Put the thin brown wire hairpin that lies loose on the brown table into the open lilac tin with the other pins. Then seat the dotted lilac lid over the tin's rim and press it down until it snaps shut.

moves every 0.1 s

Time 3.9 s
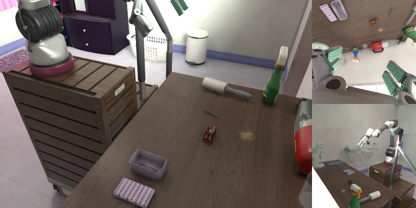C535 R506546406555574461575476561112

R500499501
R501501502501501499500
R503504503504503497492
R506509504507505495500
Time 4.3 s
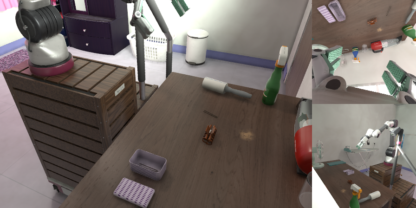C535 R507548406556574462576472559108

R508514505511508494487
R509517506513510493500
R510518506514511492494
R510519507514511491500
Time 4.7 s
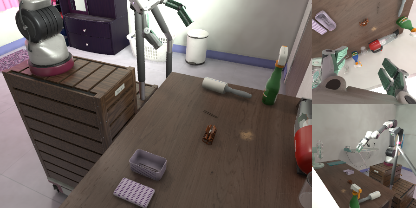C535 R511555408559574467579455541093

R511520507514511491494
R510519507514511492500
R510519507514512492494
R511518508513512492500
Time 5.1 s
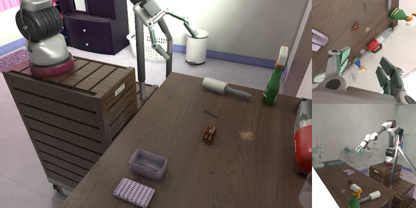C535 R515564410563572471578439517082

R511519508513512492494
R511519508513513493500
R511519508513513493494
R511519509513513493500
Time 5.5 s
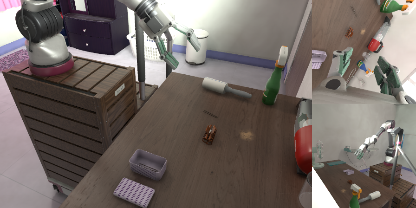C535 R520572412565571472572431492070

R511518509513514492494
R511518509513514493500
R511518509512514493494
R511518509512514493500
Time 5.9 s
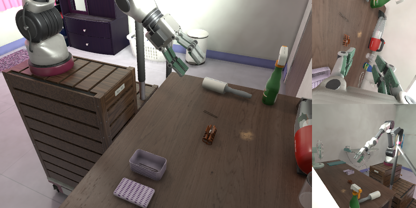C535 R524580415567569471560427466058

R511518510512514494494
R511517510512514494500
R511518511512515494494
R510517511512516494500
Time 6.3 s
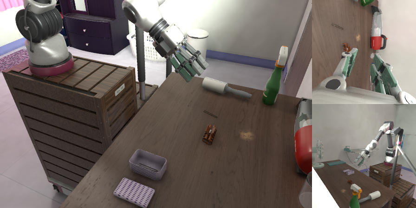C535 R529588419567568469544431443047

R510518510512516495494
R510517510511516495500
R511517511511515495500
R510517511512515495500
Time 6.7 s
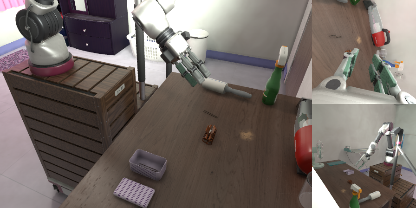C535 R533596422564568465524438425041

R510517510512516495500
R509517511512516495500
R510517512511516495500
R509517512511516495500
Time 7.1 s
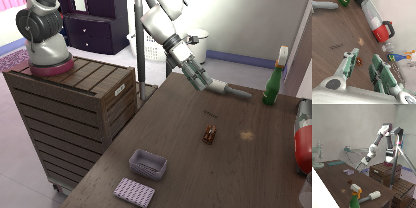C535 R537603426560570461501450413041

R510517511511516495500
R509516511511516495500
R509517512511517495500
R509517512512517495500
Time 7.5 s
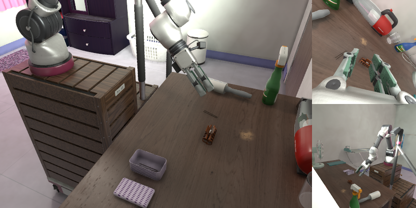C535 R541611430556572458477465409041

R510517512512516495500
R509517512511516495500
R509516513511517495500
R509517513511517496500
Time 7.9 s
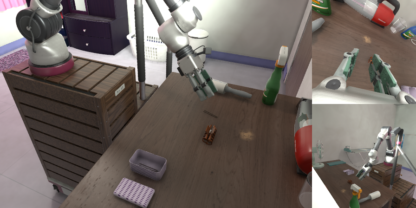C535 R545618435550575457454481413041

R509516512511517496500
R509516512511516496500
R508515511510515496500
R507511509508512496500
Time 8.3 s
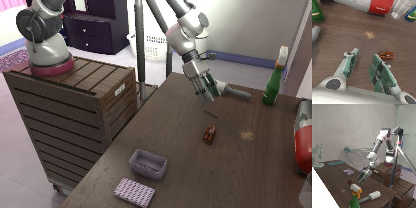C535 R548625439544578457435495425041

R504508507506508497500
R502503505504504499500
hold
R500499501500500500500
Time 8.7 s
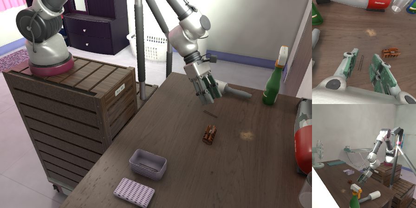C535 R549627440543580458430500428041

hold
hold
R503508498500500500485
R506518494
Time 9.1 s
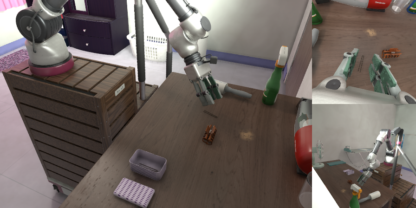C535 R550629439543580458430500428041

R509526492
R508525492
R505521495
R502514498
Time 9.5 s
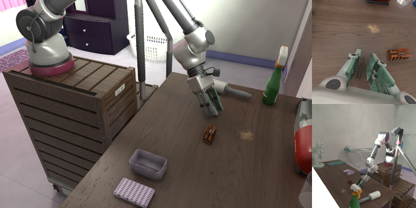C535 R553639436543580458430500428026

R500506501
R500503501500500499490
R500503501500500500483
hold
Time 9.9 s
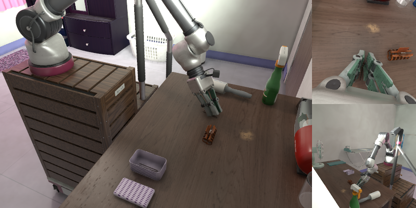C535 R553639436543579457430499428010

hold
hold
R500502501500500499497
hold
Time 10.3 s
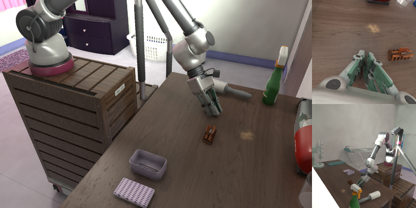C535 R553639436544579457430500428009

hold
hold
R499489501
R498475500
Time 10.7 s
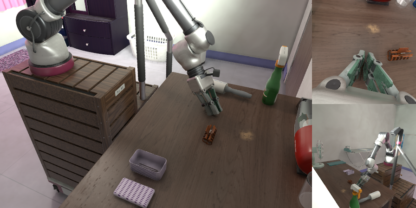C535 R553637436544579457430500428009

R493459495499500499500
R485453489498500498500
R474459479497500497500
R465470471496500495500
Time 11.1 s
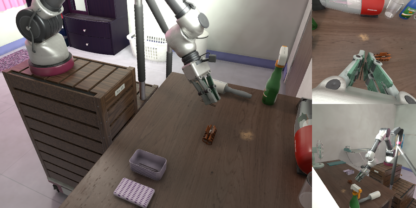C535 R546621430546577455431500428009

R458485465495500495500
R456493463495500496500
R456498462496498497500
R456499461497496498500
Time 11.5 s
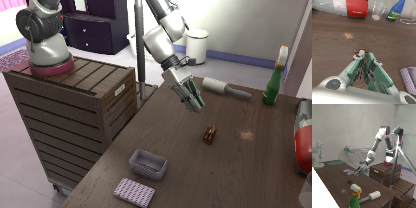C535 R529619415552572453433501426009

R456499461498495499500
R456500460498494500500
R456500460499493501500
R456499461500493501500
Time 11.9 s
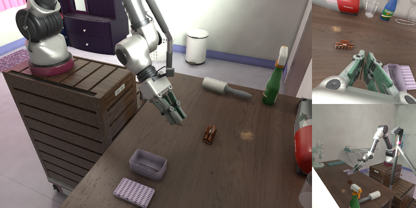C535 R512619399556572459440500420009

R456499461500492502500
R457499461500491502500
R457499461500491502500
R459499463501491502500
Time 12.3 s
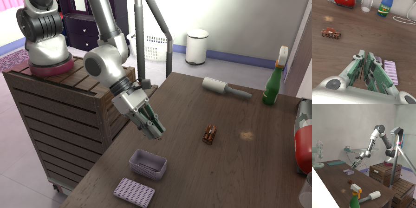C535 R495619384559574467451500413009

R465499469501493503500
R475499477500494502500
R486498488
hold
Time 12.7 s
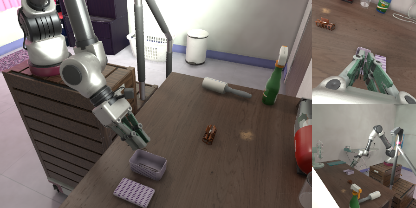C535 R486619376559575472457500410009

hold
hold
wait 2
R500498502
R500497502
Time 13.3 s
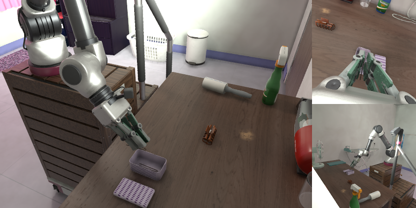C535 R486619376559575471457500410009

R500497502
hold
hold
R509506497
R518513493
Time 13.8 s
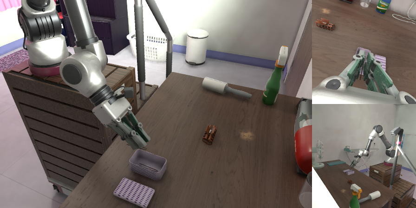C535 R487620375559575471457500410009

R521520492
R515521494500500500500
R508522497
R503520500
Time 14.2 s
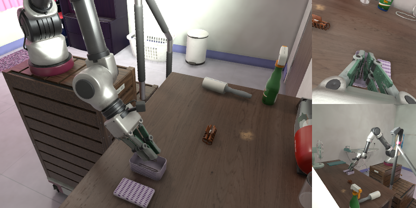C535 R494629372559576472457500410009

R500519501
R500517501500500500506
R500511501
hold
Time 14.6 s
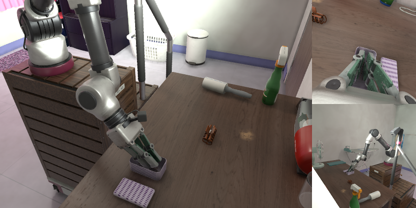C535 R494636372559576472457500410009

hold
hold
R499498501
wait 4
R499498501
hold
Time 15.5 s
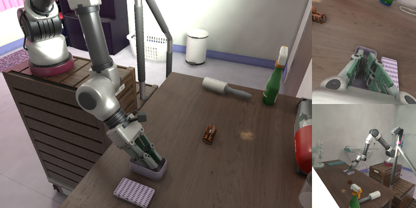C535 R494636372559576472457500410016

hold
hold
R499487501
R499475501500500500505
R497461497
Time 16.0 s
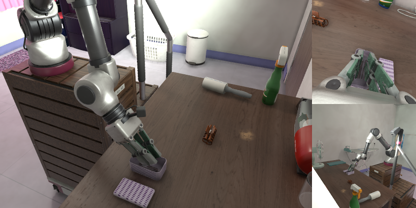C535 R494630372559576472457500410016

R493457491500500500530
R483465478499499499500
R474482466499499499540
R471500461499499499540
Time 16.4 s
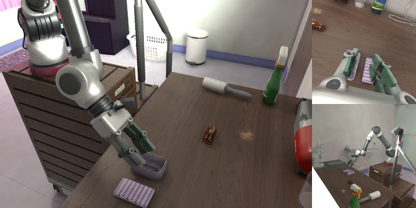C535 R486619362560575472458500409055

R474511464500499499527
R483519477500499499500
R491520489
R498513498
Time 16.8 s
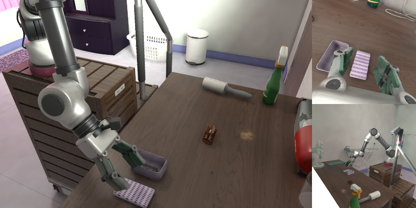C535 R481627354561575473459500409068

R499504500
hold
hold
hold
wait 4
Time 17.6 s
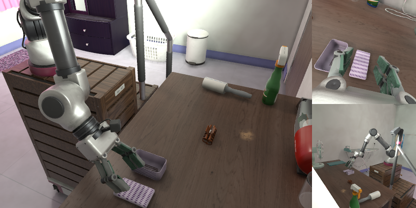C535 R480627354561574472459500409068

R506506499
R511514497
R512520497
R509518497
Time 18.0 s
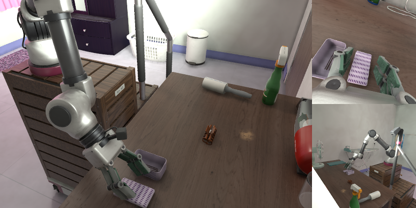C535 R484634352561575473459500409069

R505516499
R502512500
R500506501
hold
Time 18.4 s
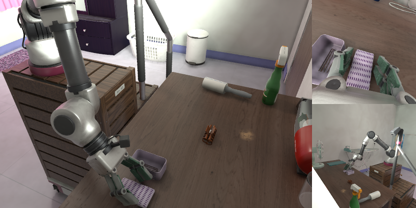C535 R485639352561574472459500409069

R500498501
R500498501500500500476
hold
R499498501
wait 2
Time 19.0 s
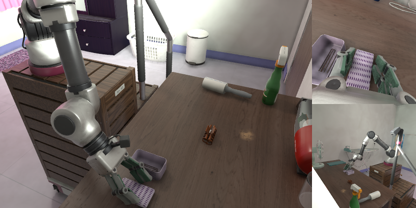C535 R485638352561575473459500409058

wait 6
R499498501
hold
hold
hold
R500488501
R500477502
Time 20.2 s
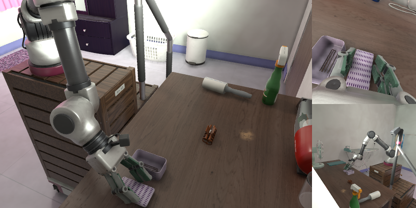C535 R485636352561574472459500409058

R500464505
R500460511
R501464524
R502475538500501500500
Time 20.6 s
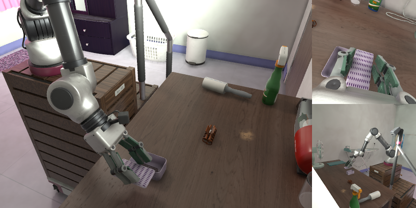C535 R485622358561574472458500409058

R503487545
R504494544
R503498536
R502499526500500500500
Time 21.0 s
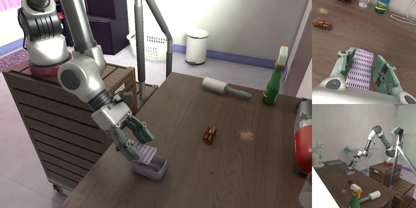C535 R487620373560574471457500410058

R501499515
hold
R500499502500500500500
hold
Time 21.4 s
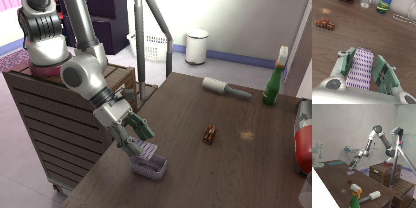C535 R487620376560574471457500410058

R500498501
R505502498
R514509494
R518515492
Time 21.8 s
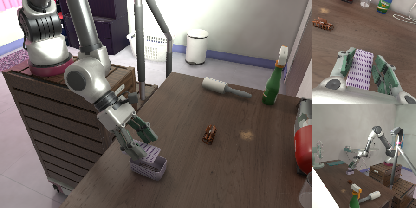C535 R490623374560574471457500410058

R515516494500501500500
R509513497
R504510499
R501507500
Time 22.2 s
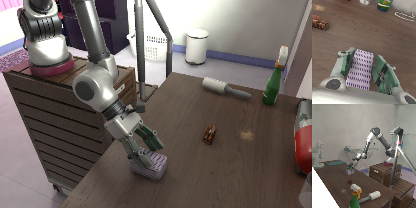C535 R494628372560574471457500410058

R499506501
R499508501
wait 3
R500504501
R500500501
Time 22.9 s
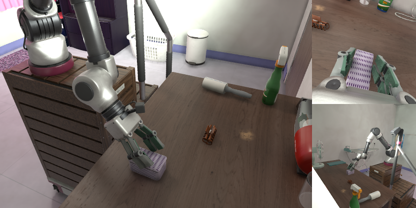C535 R494628372560574471457500410058

R500496501
R500493501
hold
hold
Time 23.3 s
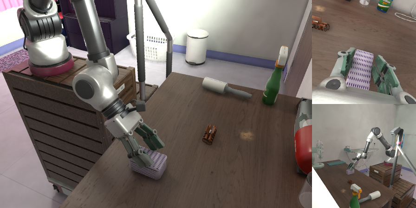C535 R494627372560575471457500410058

hold
R499499501
R499500501
R499501501
R499501501500500500520
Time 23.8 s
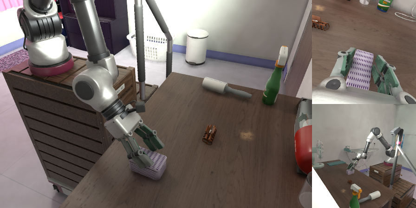C535 R494628372560574471457500410058

hold
R500499501
hold
hold
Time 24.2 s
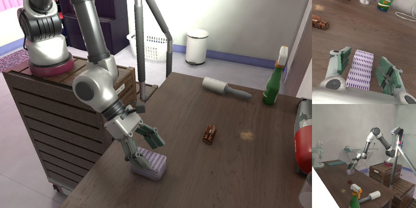C535 R494628372560575471457500410078

hold
R499497502
R496489503
R492479505
R486468507
